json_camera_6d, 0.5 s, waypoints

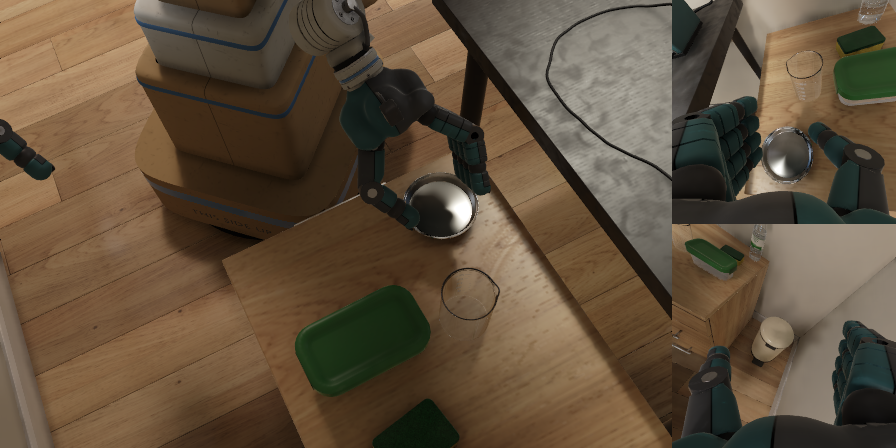R -452 -38 846, 45 88 13, -67 43 -60, 156, tips 0 -96 181, 43 93 184, 14 93 184, -14 93 184, -43 93 184. L 135 -44 936, 55 78 29, -83 55 9, 72, tips 0 50 180, 43 -47 183, 14 -47 183, -14 -47 183, -43 -47 183. Camera 934, -9 -44 -89
{"right": {"position": [-0.452, -0.038, 0.846], "rotation": [0.590, -0.186, -0.785, -0.668, 0.433, -0.605], "gripper": 0.156, "thumb": [0.000, -0.096, 0.181], "index": [0.043, 0.093, 0.184], "middle": [0.014, 0.093, 0.184], "ring": [-0.014, 0.093, 0.184], "little": [-0.043, 0.093, 0.184]}, "left": {"position": [0.135, -0.044, 0.936], "rotation": [0.087, 0.290, -0.953, -0.829, 0.551, 0.092], "gripper": 0.072, "thumb": [0.000, 0.050, 0.180], "index": [0.043, -0.047, 0.183], "middle": [0.014, -0.047, 0.183], "ring": [-0.014, -0.047, 0.183], "little": [-0.043, -0.047, 0.183]}}

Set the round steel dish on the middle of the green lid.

{"right": {"position": [-0.452, -0.038, 0.847], "rotation": [0.591, -0.186, -0.785, -0.668, 0.432, -0.605], "gripper": 0.156, "thumb": [0.000, -0.096, 0.181], "index": [0.043, 0.093, 0.184], "middle": [0.014, 0.093, 0.184], "ring": [-0.014, 0.093, 0.184], "little": [-0.043, 0.093, 0.184]}, "left": {"position": [0.138, -0.043, 0.943], "rotation": [0.106, 0.302, -0.947, -0.824, 0.560, 0.086], "gripper": 0.104, "thumb": [0.000, 0.069, 0.180], "index": [0.043, -0.065, 0.183], "middle": [0.014, -0.065, 0.183], "ring": [-0.014, -0.065, 0.183], "little": [-0.043, -0.065, 0.183]}}
